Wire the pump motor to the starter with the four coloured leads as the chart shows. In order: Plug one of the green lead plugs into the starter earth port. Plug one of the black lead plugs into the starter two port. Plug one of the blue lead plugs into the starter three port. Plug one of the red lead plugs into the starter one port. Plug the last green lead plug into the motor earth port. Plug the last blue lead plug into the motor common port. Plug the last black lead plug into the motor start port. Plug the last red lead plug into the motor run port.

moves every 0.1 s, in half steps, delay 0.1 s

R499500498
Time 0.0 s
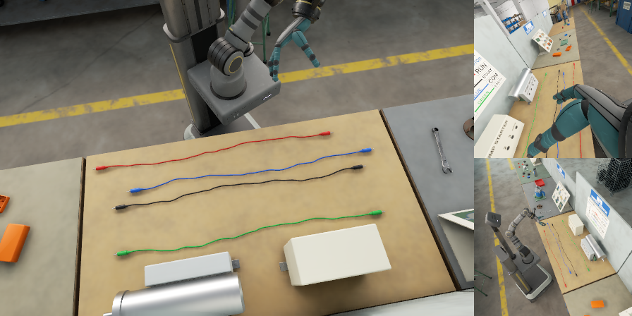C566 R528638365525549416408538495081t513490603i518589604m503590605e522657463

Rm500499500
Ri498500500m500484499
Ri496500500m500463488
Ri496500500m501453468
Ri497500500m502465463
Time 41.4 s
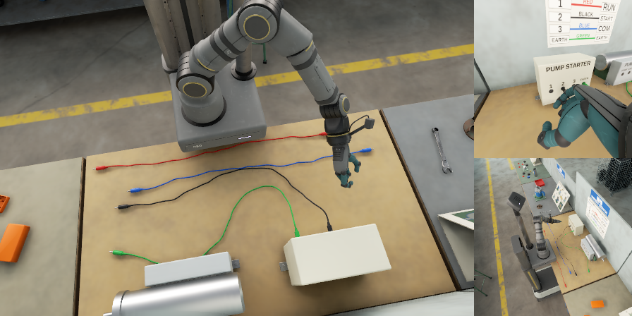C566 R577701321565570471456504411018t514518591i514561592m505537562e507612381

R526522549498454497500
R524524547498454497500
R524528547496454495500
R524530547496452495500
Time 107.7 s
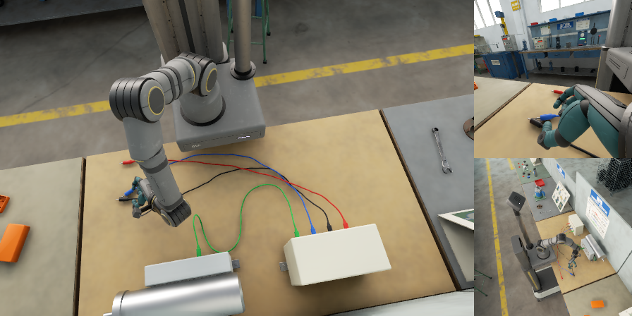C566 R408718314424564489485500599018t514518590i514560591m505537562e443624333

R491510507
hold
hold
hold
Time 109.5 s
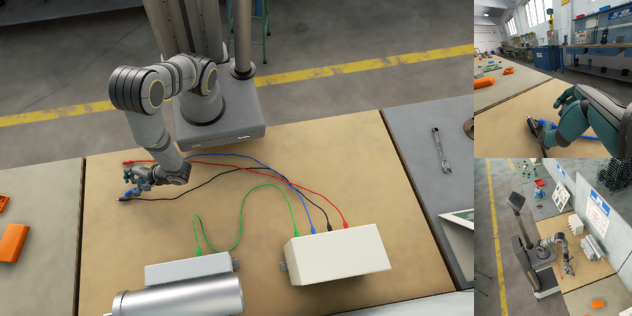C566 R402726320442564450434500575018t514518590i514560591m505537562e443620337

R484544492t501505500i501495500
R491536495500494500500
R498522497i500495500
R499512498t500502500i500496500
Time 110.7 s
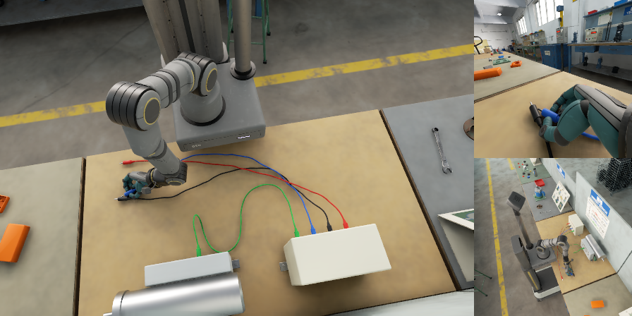C566 R400731320444564447431500573005t516524591i515547592m505536562e441626333

R500488500t500512495i502491494m500500497
R500472500t500512495i502490494
R500454500t500510496i502492495m500500497
R499448498t500508497i501493496m500500497
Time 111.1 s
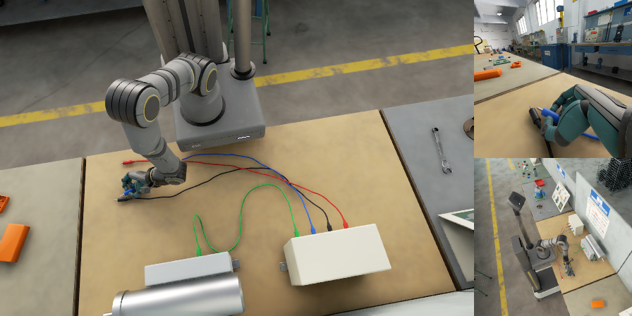C566 R400727320445565448431500573003t515526590i517547591m505537558e442622335

R500460500
R499478498m500500498
Rm500500498
hold
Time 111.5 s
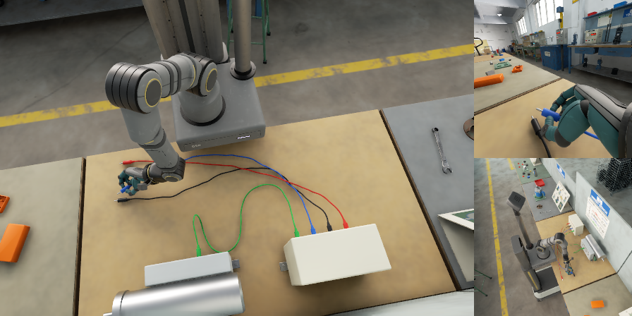C566 R400723320444565448431500573003t515526590i516547591m505537556e443618338

Rt500505499i500495498m500500498
Rm500500498
R508486494500498500500t501508497i501492496
R519462482500496500500t501511495i502489493
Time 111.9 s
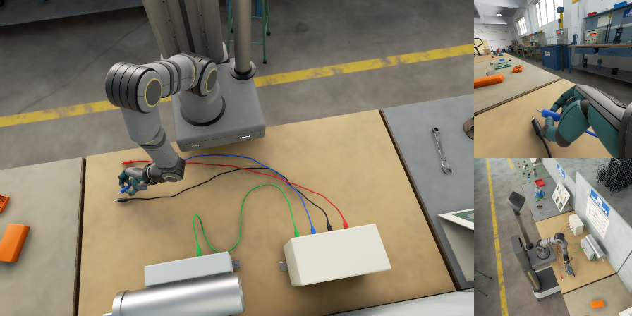C566 R400723319444564447431500573003t514526590i515547592m505537554e444617339

R537438466503490500500
R554424452506480498500t502512495i502488493
R567428442509470498500m500501499
R573440435510462497500
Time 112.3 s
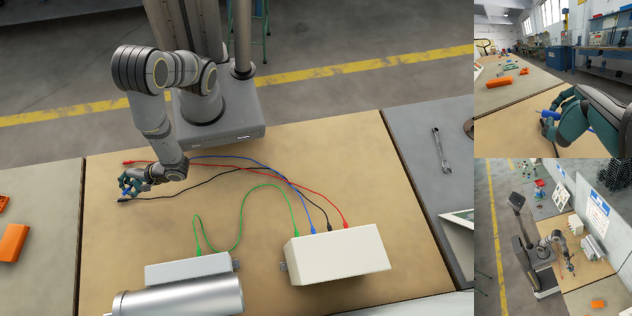C566 R410710312452567443423499564003t514527590i516546592m505538553e450609346

R575456433512458496500
R573468435512456496500
R571478442512454496500
R569486446512454496500
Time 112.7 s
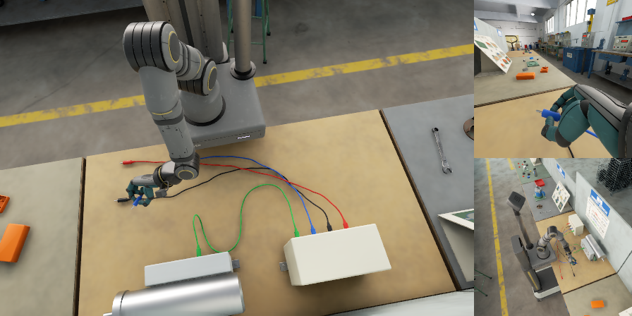C566 R423705301468572438410497543003t514527590i515546592m505538552e456604352

R567492450512454496500
R566496451512456496500
R565498454512456496500
R565500454512454496500
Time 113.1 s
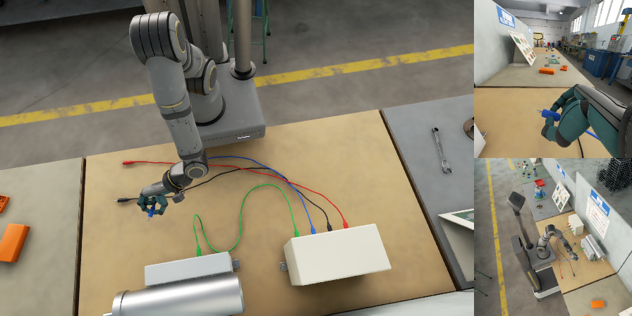C566 R433705294483576437402496521003t514527590i515546592m505538552e458602355

R565504454513454494500
R563508451513456494500
R559518446511460494500
R550530440509468495500e486522460
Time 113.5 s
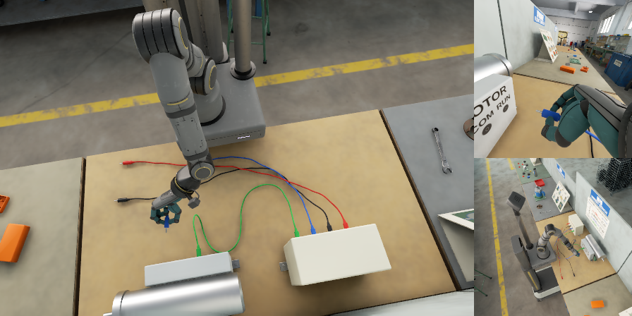C566 R446707285503581442400499494003t514527590i515546592m505538552e459602354

R539542439505476496500
R524548443t502514494i503486491
R513546452t503517492i504484489
R505538461t503519490i504483487
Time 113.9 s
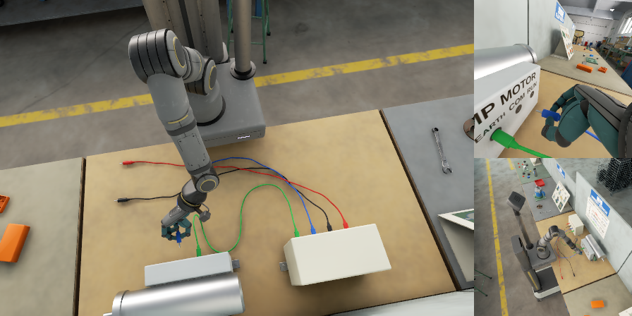C566 R450714277508582444401500486003t514527590i515546592m505538552e457608345

R503526472500500500500t503518490
R500514484t503514494i503486491
Rt502511495i502488492
hold
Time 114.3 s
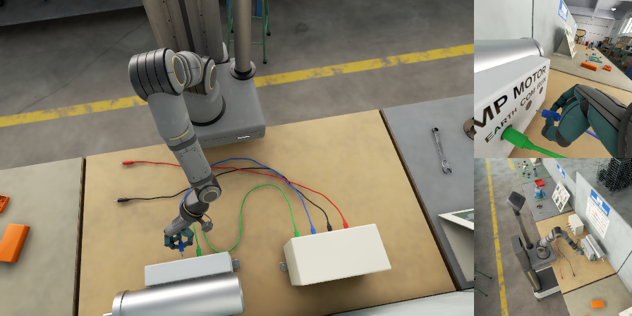C566 R450717274508582444401500486003t514527590i516546592m505538552e456612341

Ri502488492
hold
hold
hold
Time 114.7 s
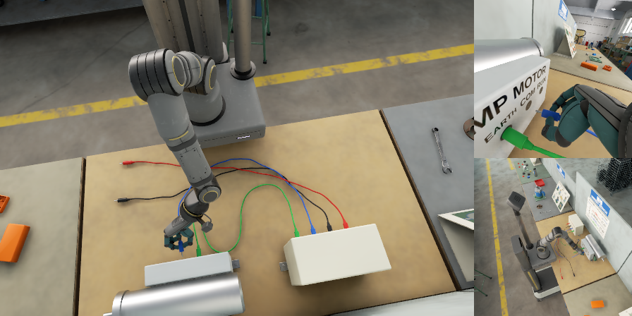C566 R450717274508582444401500486003t514527590i516546592m505538552e456612341

hold
R501498494492506499500
R503498490485512497500
R503498485482514496500
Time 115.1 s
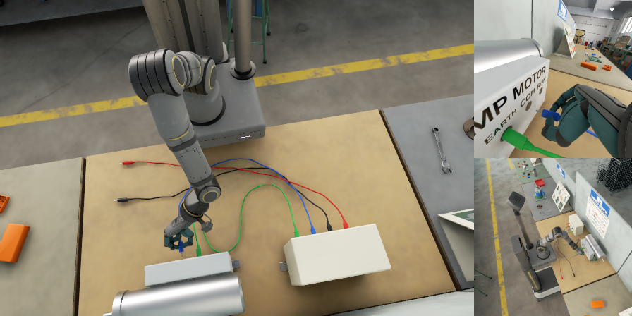C566 R451717273507579439401500490003t514527590i516546592m505538552e456612340

R505500483483512498500
R503500485489508499500
R502500486
R500500487
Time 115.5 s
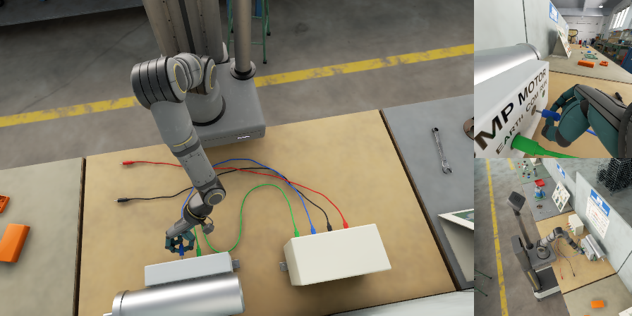C566 R451717270504575434400501494003t514527590i516546592m505538552e457614338

R500498487
hold
hold
R499500496t504514493i503486490
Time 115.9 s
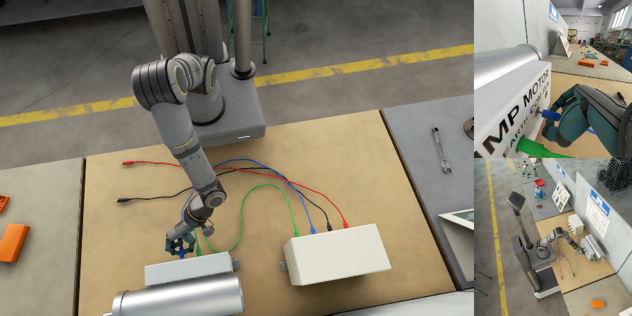C566 R451716269504575434400501494003t513527590i516546592m505538552e457615337

Rt504516492i504484489
Rt504519490i504483487
Rt505521489i505481485
R501500494t505523486i505479482
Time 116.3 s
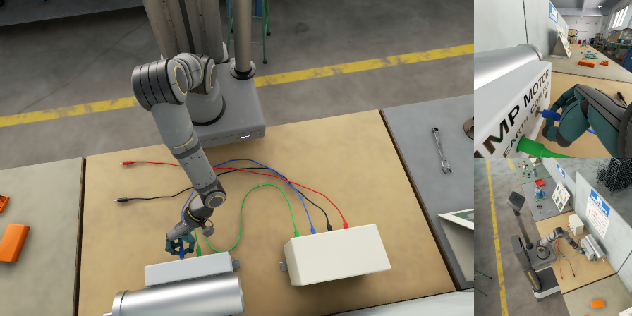C566 R451716269504575434400501494002t513527590i515546592m505538552e457615337

R503500490500504500500
R506500485500506500500
R509500483500508500500
R510500480500506500500
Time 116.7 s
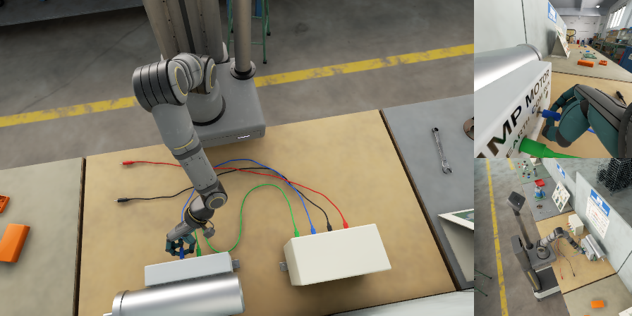C566 R452716268502575434400500497002t513527590i516547592m505538552e458616336

R507500479
R507500477500502500500
R507500474
R507500474
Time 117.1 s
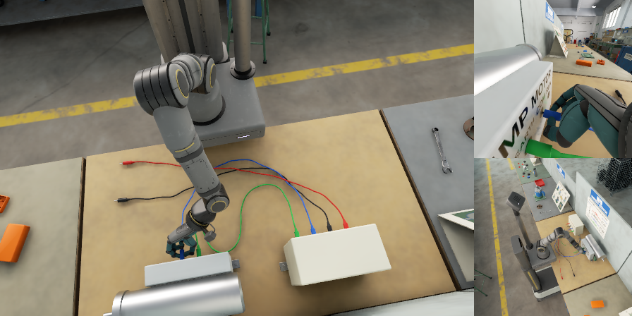C566 R452717267501575434400500500002t511528589i515547592m505538552e458617335

hold
R506500485
R503498500
R502498506
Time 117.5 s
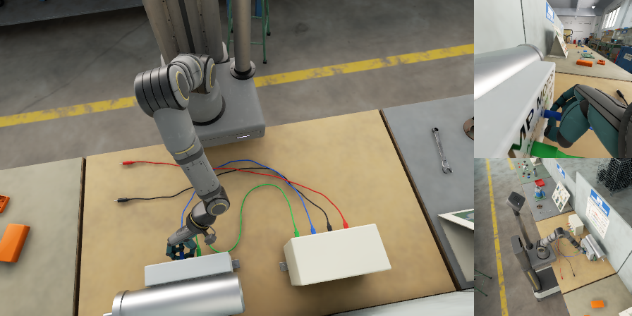C566 R452717266501575434400500499001t511528590i516547592m505538552e458617335

R502498506
R502498506t506522485
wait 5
R502498499t503512493i502487492
R501500494t500500499i500499500
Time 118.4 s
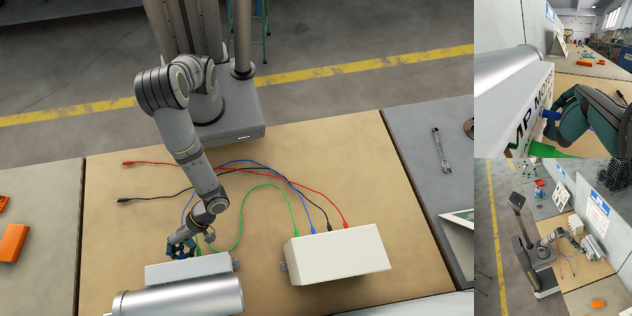C566 R452717266501575434400500499002t512528590i516547592m505538552e458616335

Rt500499500i500501500
R499496496t500498500i499501500
R498480501500502500500t501498500i500501499
R495458509500504500500t501497500i500502499
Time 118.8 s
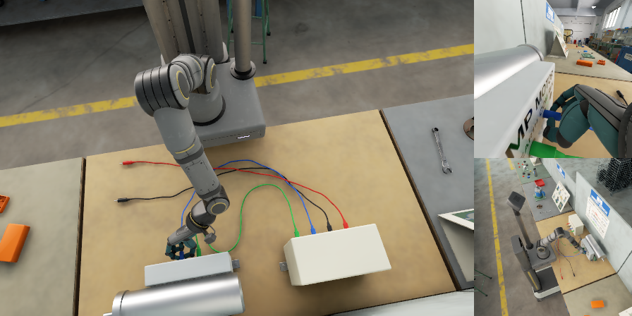C566 R452716266501575434400500499005t512526590i515549593m505538552e458616336

R484436525500514500500t501494500i499507499m500499504
R471426541498524501500t502497501m500499505
R461432551497536502500t502500501i499504500m500500505
R455446556497542502500t501499500i499504500m500500505
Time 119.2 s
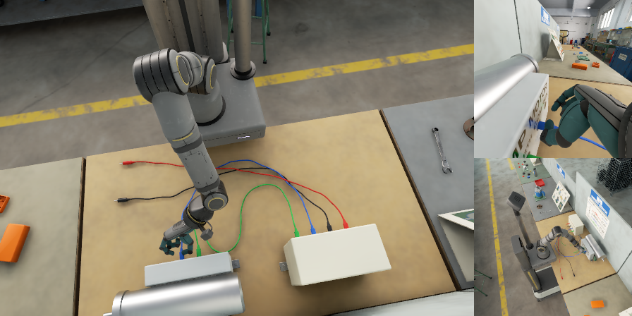C566 R448705271493574434401500510012t514522591i514555592m505537557e459609344

R452462558497546505500t500496500i499505500m500500504
R449474558497548505500m500499504
R451484557497548505500
R451490554495548504500
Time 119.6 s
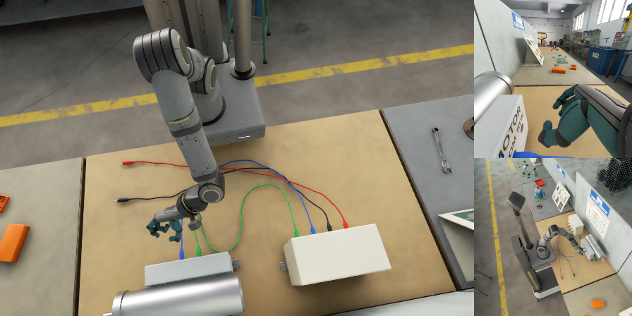C566 R439699281474572436407498536017t514518591i514560592m505536562e459606348

R451498554497546502500
R451502551498546504500e485508491
R453508550498546504500
R454512549497548505500
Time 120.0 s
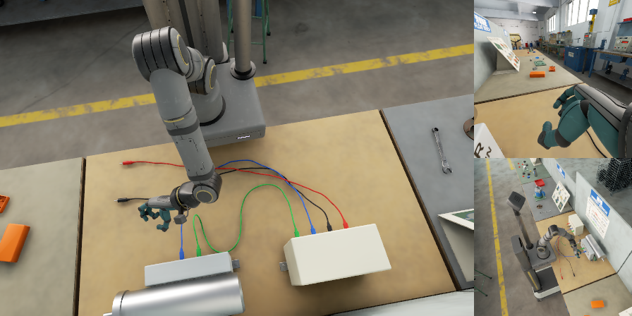C566 R430699290457571444419498559018t513518591i514560592m505536562e458607347

R454518549495548504500
R456522547495546504500
R455528546495546504500
R455534546497546505500
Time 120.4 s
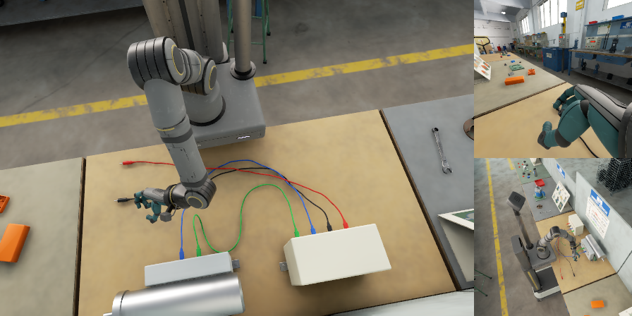C566 R422703298442568456438498579018t513518591i514560592m505536562e455610343

R456540545498546504500
R456542545497546502500
R456544545497544502500
R455544546497540502500
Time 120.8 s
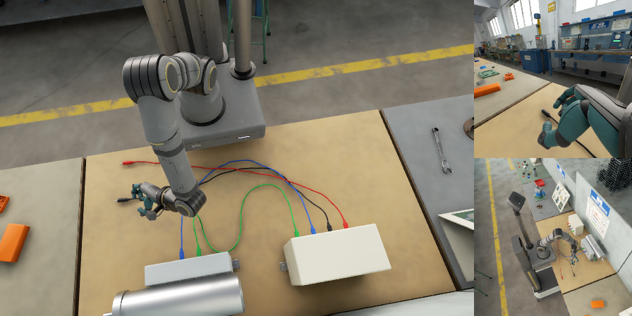C566 R416709305432566469458499591018t513518591i514560592m505536562e451615338

R458546543497534502500
R460546539497526502500
R468542533498518501500
R474536525498510501500
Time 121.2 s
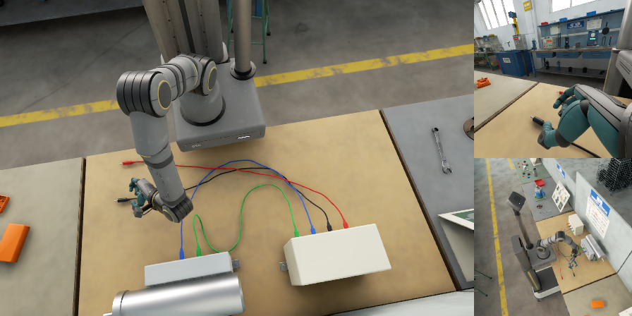C566 R408716313426565482476500597018t513518591i514560592m505536562e447621334

R485522517
R492510509500502500500
hold
hold
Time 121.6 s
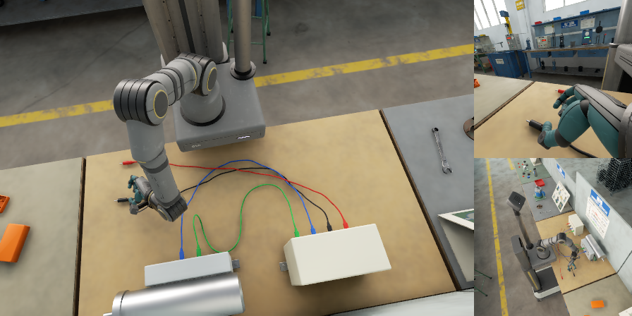C566 R405720316425564484479500598018t513518591i514560592m505536562e446623333

hold
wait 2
R482510496
R465520494500498500500
R453534491500496500500
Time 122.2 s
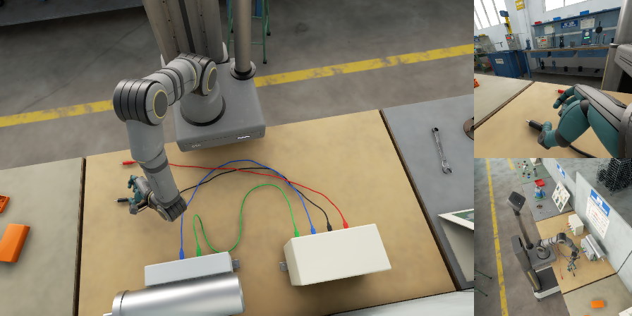C566 R403721315425564484479500598018t513518591i514560592m505536562e445624333

R453540491
R464542493
R473542495500498500500t501503500i501497500
R485536497t501505500i501495500
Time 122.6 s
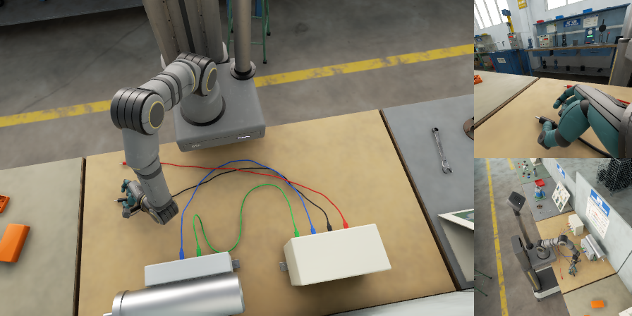C566 R397727314425564483478500597018t513518591i514560592m505536562e442629330

R492530499i501495500
Ri500495500
Rt500502500i500495500
R500504500i500495500
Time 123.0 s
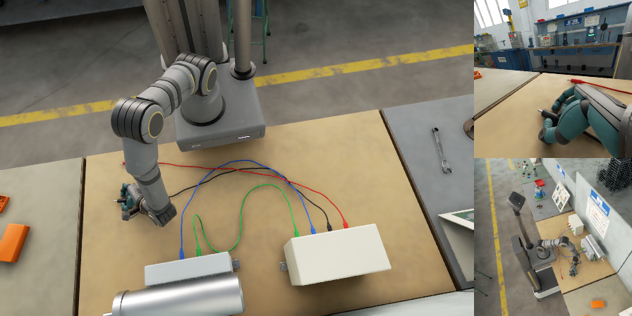C566 R396731314425564483477500597010t515523591i515554592m505536562e442632328

Rt499503500i500495500
Rt499498499i500495500
Ri501495500
Rt499498500i501495500
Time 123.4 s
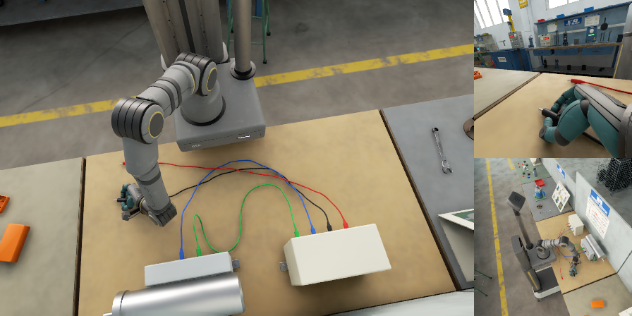C566 R396731314426564483477500597007t515523590i515549592m505536562e442632328

Ri500495500
Ri499500500
R500500500t500504499i501497498m500500499
R500488500t500509497i501494496m500500497
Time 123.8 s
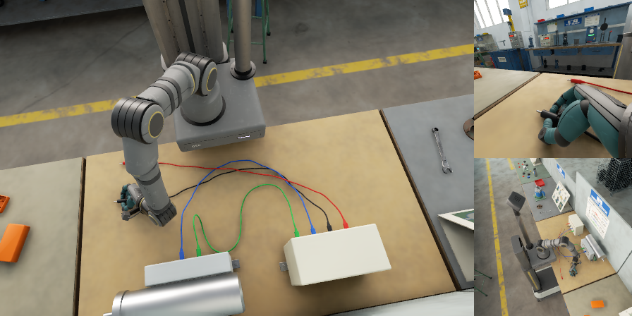C566 R396731314426565483477500597006t515522590i516546592m505536562e442632328

R500472500t500511496i502491494
R499454498t500507497i502492495m500500497e499466521
R500448500t500505497i502494496m500500497
R500460500
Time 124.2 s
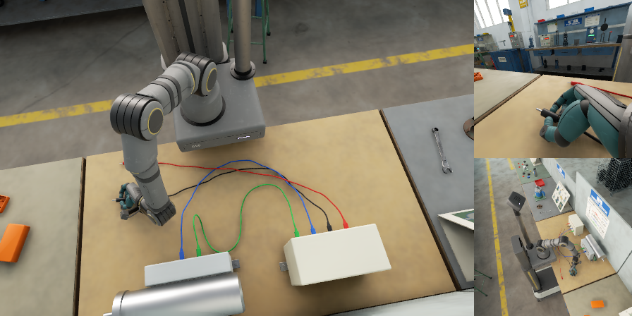C566 R396727314426565482477500597003t515525590i518546592m505537559e442628331

Rm500500497
Ri499493495
hold
Rm500500498
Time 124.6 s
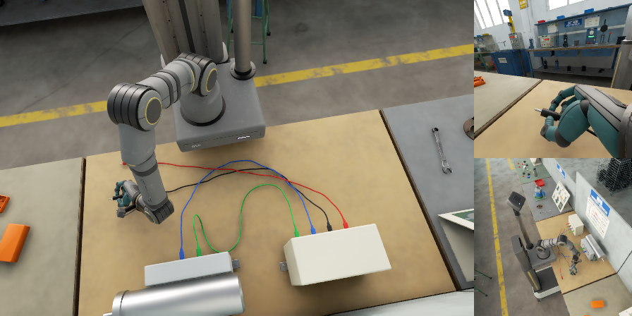C566 R396723314426565482477500597003t515526590i517546592m505537556e442626332

hold
R511486494500498500500t501507497i501488493m500501498
R529464488500494500500t501506497i501489493
R554440478502486499500
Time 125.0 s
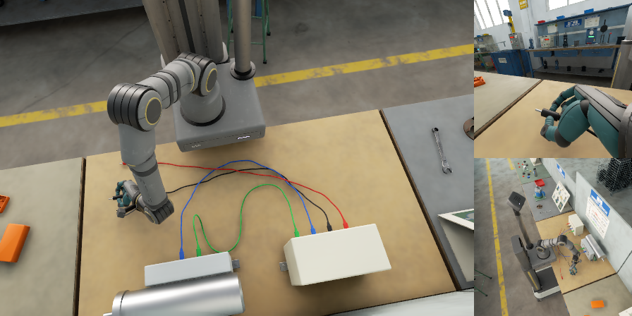C566 R396722313426564482477500597003t515526590i516546592m505538553e443624333

R576430471503474498500
R589432468508464497500
R595446469509458495500
R592458471509454495500
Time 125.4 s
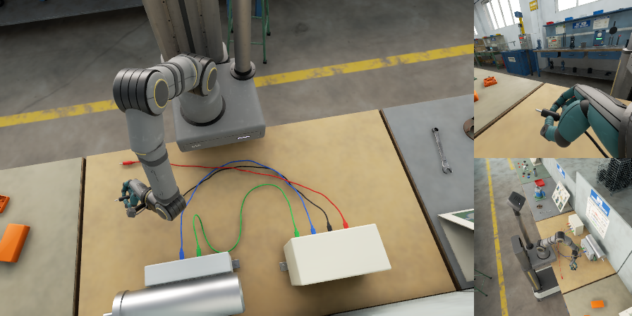C566 R409711309430566473462498593003t515526590i516546592m505538553e450615338

R586470473509454495500
R581478474508452494500
R580484475508454494500
R578488477509452493500
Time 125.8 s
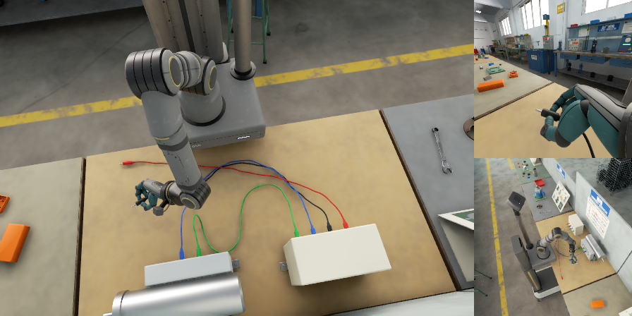C566 R424706304441570459439495579003t515526590i516546592m505538553e457610343

R574492477511452494500
R571494477509452493500
R571496477508452494500
R571496477508454494500
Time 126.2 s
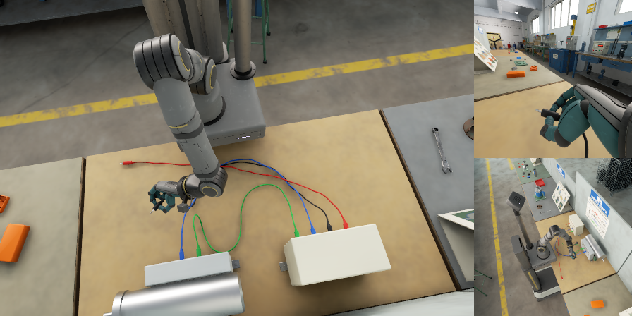C566 R438705300459575448418494557003t515526590i516546592m505538553e460607347

R571498477508452494500
R570498476508452494500
R570500476508452494500
R570500473508454494500e506492511
